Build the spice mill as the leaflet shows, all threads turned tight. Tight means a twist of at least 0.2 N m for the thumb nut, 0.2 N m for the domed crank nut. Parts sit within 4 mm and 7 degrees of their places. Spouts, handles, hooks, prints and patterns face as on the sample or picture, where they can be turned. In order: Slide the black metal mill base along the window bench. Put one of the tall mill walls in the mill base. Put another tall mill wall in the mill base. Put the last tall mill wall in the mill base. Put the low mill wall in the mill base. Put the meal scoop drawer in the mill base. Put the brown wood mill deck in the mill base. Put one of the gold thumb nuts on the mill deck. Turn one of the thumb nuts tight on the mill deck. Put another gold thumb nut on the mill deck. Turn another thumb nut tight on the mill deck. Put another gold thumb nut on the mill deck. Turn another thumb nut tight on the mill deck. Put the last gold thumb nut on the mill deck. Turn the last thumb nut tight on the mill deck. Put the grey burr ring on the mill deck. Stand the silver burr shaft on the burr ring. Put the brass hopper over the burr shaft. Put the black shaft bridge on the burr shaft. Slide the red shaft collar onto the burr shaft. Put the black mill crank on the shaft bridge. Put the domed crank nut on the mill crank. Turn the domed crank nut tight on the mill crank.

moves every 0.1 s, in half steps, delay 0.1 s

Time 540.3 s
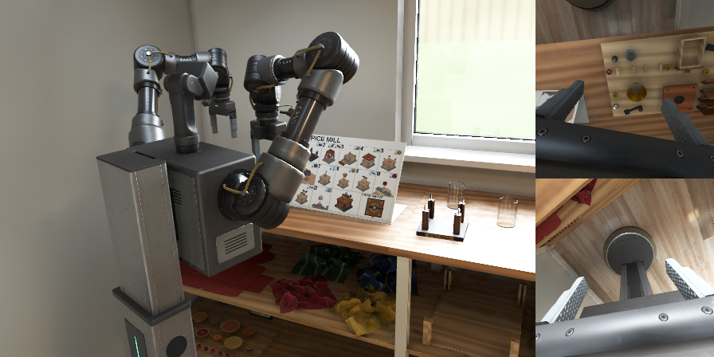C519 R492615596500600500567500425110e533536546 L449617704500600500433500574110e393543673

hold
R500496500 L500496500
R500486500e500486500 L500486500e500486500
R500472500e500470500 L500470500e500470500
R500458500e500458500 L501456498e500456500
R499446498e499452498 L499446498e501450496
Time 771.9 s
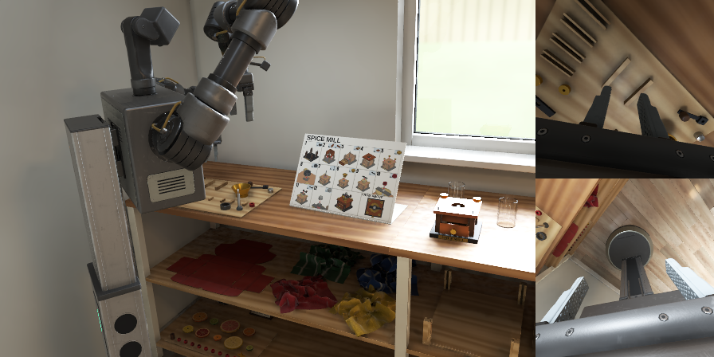C519 R469579605500600500547500412110e498501546 L414664778500600500600500502038e380576731

B482499531
R505500497 L506500500 B487499520
B493499512
L508500500
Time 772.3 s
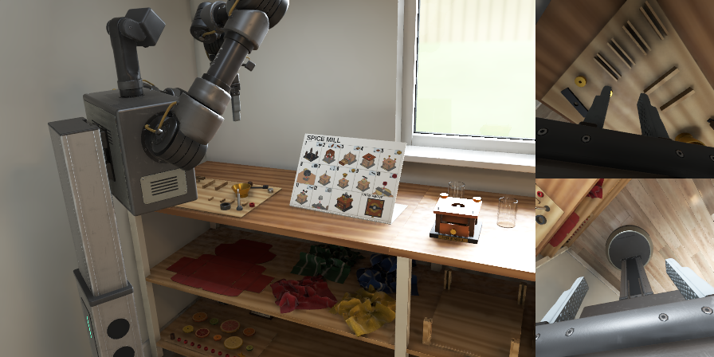C519 R462579606500600500553500415110e494501550 L395664775501600500600499508038e364576727

R506502500
hold
hold
hold
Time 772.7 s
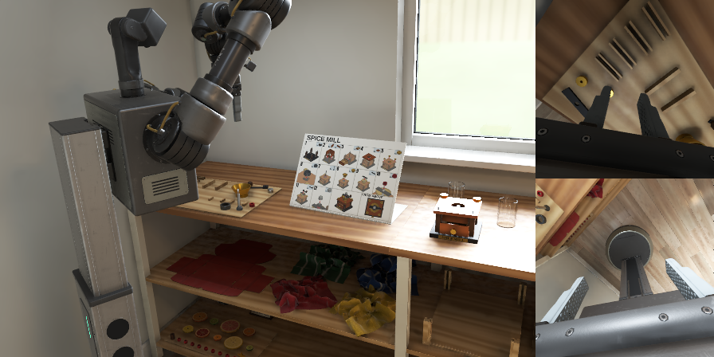C519 R463580606500600500553500415110e494501550 L396664776500600500600500508038e365576727

hold
hold
hold
hold
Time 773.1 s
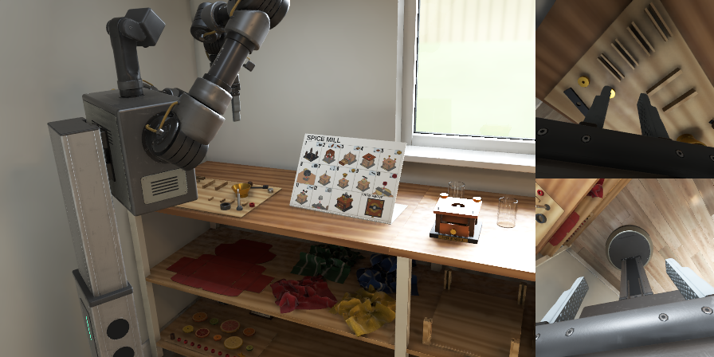C519 R462580606500600500553500415110e494501550 L396664775500600500600500509038e364576727

hold
hold
L493516481500486500500 B500500500
L487534465500472500500
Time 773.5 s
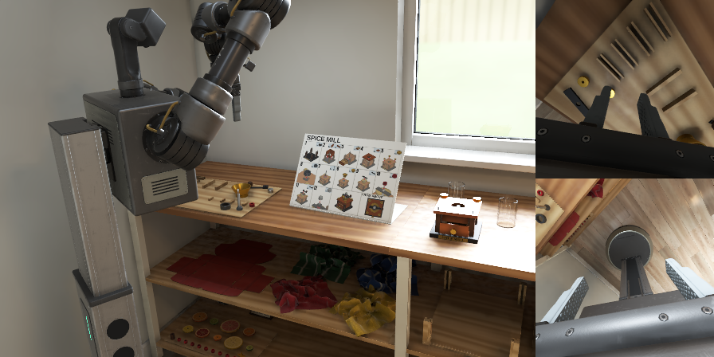C519 R462580606500600500553500415110e494501550 L395665775500600500599500511038e363576727

L480550448500458500500
L478554441500454500500
L480548446500460500500
L487536459500470500500
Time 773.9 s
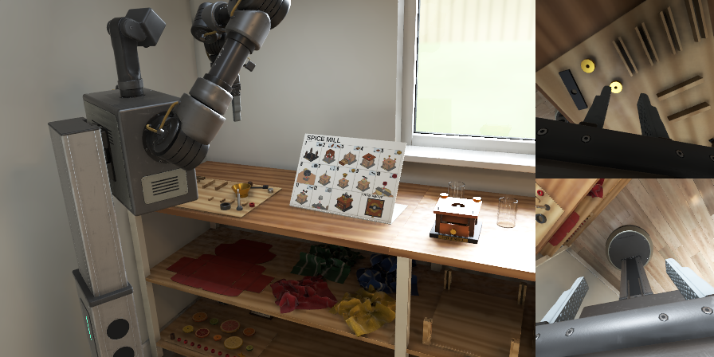C519 R462580606500600500553500415110e494501550 L391676763500600500591500541038e353580725

L494520477500482500500
hold
hold
hold
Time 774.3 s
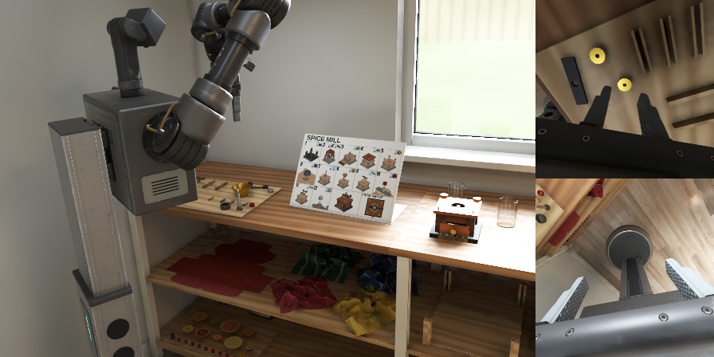C519 R462580606500600500553500415110e494501550 L390677762500600500589500546038e351581724

hold
L501520496
L504542495
L504556495
L501554498
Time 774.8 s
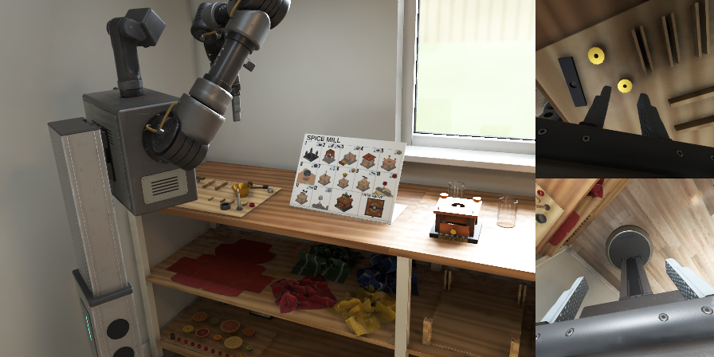C519 R462580606500600500553500415110e494501550 L391682761500600500589500545038e353584725

L500546500
L498534499501500498500
L499518498
hold
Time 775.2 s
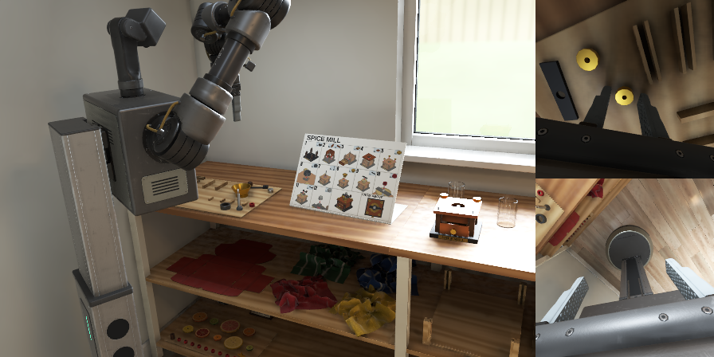C519 R462580606500600500553500415110e494501550 L391691761500600500589500545038e355587725

hold
hold
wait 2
L500500500500500500462
hold
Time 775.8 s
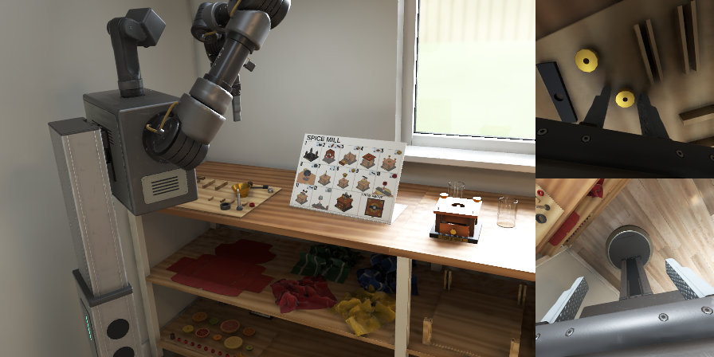C519 R462580606500600500553500415110e494501550 L391691761500600500589500545038e355587725

hold
hold
hold
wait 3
L502466501
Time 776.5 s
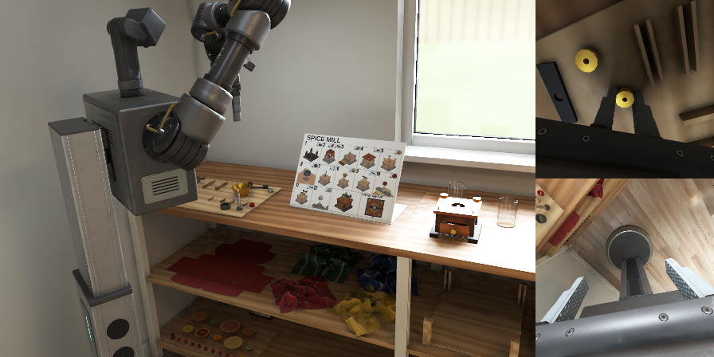C519 R462580606500600500553500415110e494501550 L391691761500600500589500545023e355587725

L511434499500496500500
L547420489500478500500
L588430478499460502500e543478510
L618444466499446502500e571482515
